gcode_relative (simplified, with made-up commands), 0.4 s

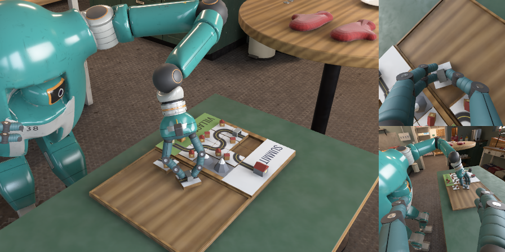R 384 -158 275, -10 94 -34, 99 9 -5, 126, tips 0 -75 146, 12 74 147, -12 74 147. L 539 194 47, 46 -11 -88, -55 -81 -19, 15, tips 0 16 145, 12 -15 147, -12 -16 147. Base. Camera 1112 -282 679, -64 53 -55, 64 77 1

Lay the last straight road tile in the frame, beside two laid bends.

T2 G91 G1 X-0.2 Y-0.1 Z-2.2 A0.0 B0.0 C0.0 S0.0
T2 M100 (thumb) 0.0 -3.1 -1.0
T2 M100 (index) 0.0 2.4 -1.0
T2 M100 (middle) 0.0 4.2 -1.0
